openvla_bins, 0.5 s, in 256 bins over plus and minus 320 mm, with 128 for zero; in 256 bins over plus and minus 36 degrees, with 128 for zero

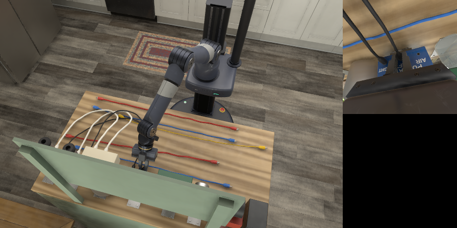R -134 263 1300, -12 89 43, 97 21 -15, 15. Base. Camera 1288, -1 -54 -84

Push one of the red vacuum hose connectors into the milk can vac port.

128 127 128 128 128 128 71 128 128 128
